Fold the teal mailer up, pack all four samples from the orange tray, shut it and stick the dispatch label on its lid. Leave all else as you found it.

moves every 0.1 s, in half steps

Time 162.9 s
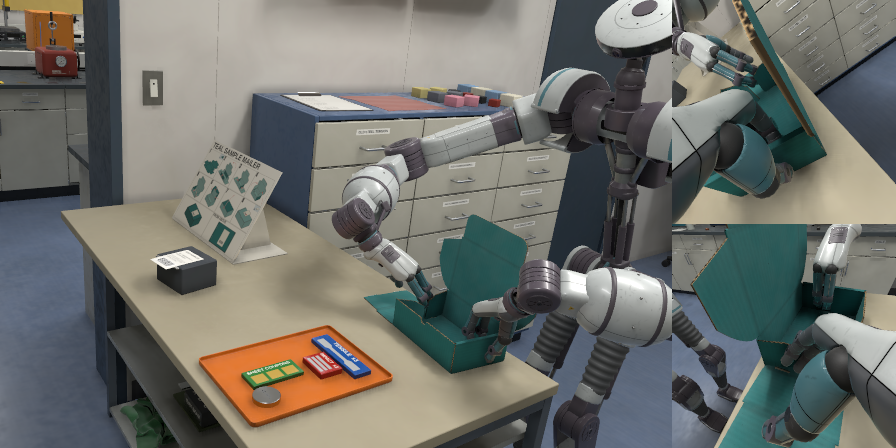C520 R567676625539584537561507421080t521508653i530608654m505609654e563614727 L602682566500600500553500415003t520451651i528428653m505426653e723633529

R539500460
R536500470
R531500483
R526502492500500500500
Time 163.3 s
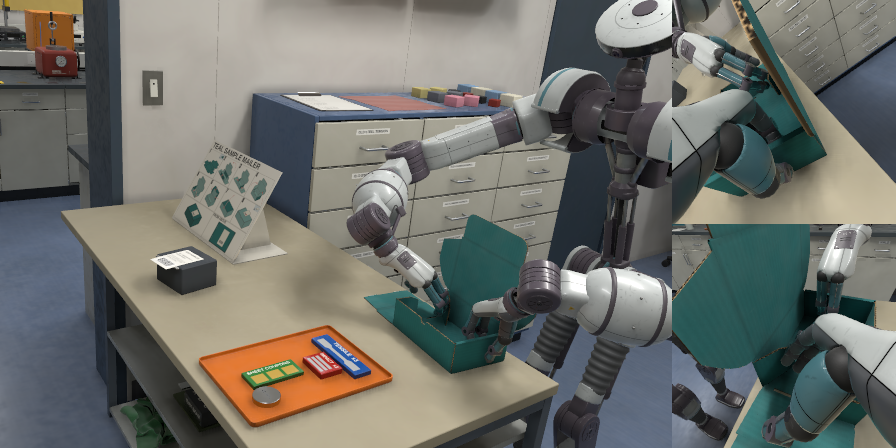C520 R575676619538584537561507421080t521508653i530608654m506609654e564615723 L602682566500600500553500415003t520450651i528428653m505426653e723633529

R515502497
hold
Ri501501500
hold
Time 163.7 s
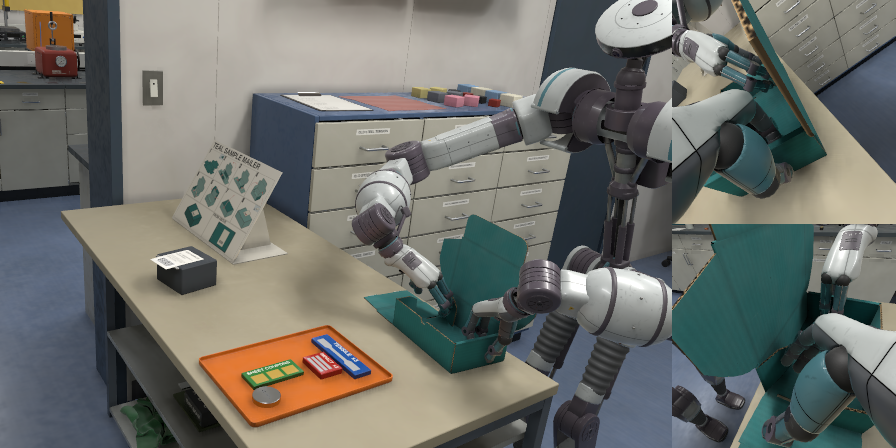C520 R577676618538585537561507421080t521508653i530608654m506608654e564616724 L602682566500600500553500415003t520451651i528428653m505426653e723633529

hold
R499502497i500501500
hold
R498502496
Ri500502500
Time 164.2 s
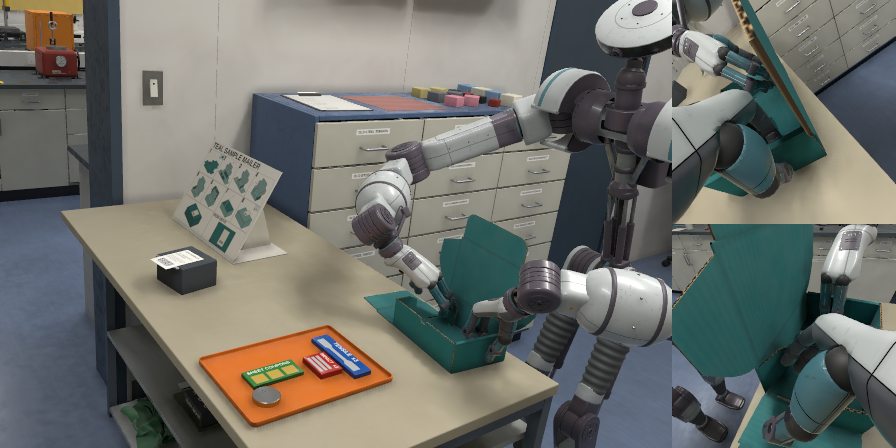C520 R577676618538585537561507421080t521508653i530608654m506608654e564616724 L602682566500600500553500415003t520450651i528428653m505426653e723633529

hold
hold
R481498509500502500500
R461494523500504500500
R451494548
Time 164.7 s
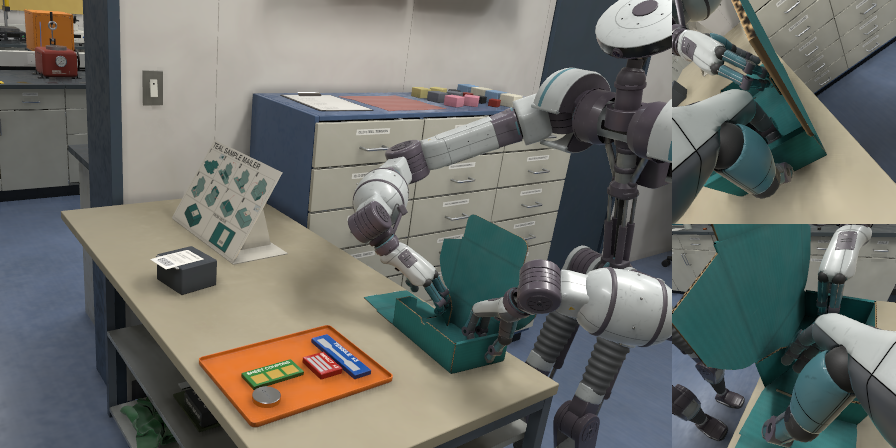C520 R574675621539585537560507420081t521508653i530609654m506609654e564615726 L602682566500600500553501415003t520450651i528428653m505426653e723633529

R451498564i500499500e497482549
R447500566498502503500e496478554
R444496555496506511500
R448490541488514528500
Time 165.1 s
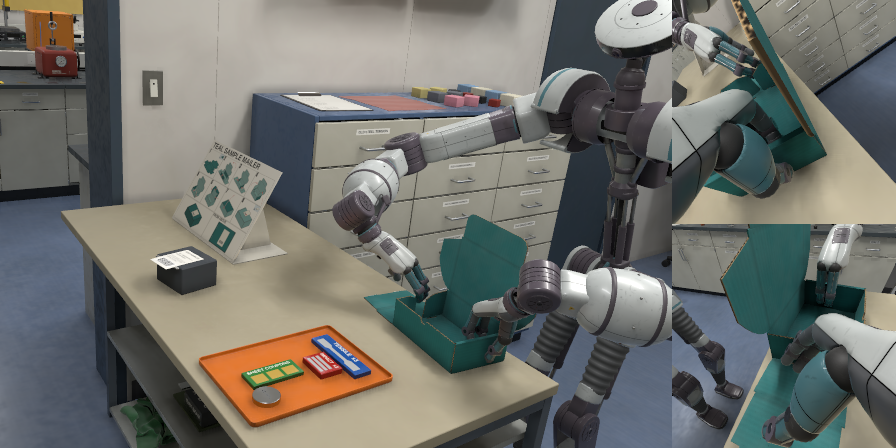C520 R562674634536587534558508419081t521508653i530609654m506608654e563611737 L602682566500600500553501415003t520450651i528428653m505426653e723633529

R459488527480520542500
R479492508476524549500
R496500491476524549500
R500506477479520539500
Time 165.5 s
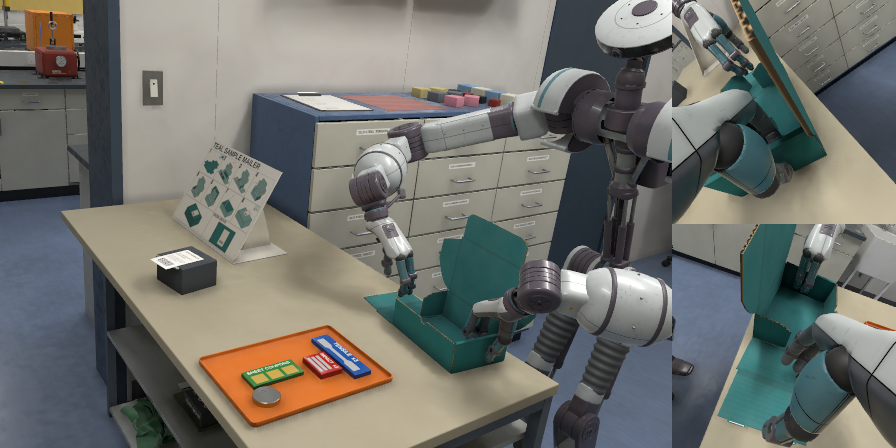C520 R556673636513598518543511410080t521508653i530609654m506608654e567606757 L602682566500600500553500415003t520451651i528428653m505426653e723633529

R498508468484514528500e507496523
R505510459492506514500
R516506449497502505500
R524506440
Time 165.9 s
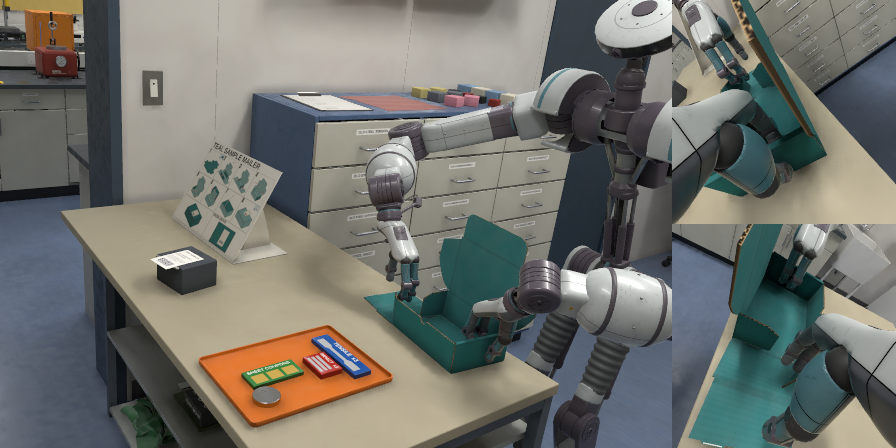C520 R557674627497600508533509406080t521508653i530609654m506608654e567607756 L602682566500600500553500415003t520451651i528428653m505426653e723633529

R525504438
R522502439
R514502441
R502502450
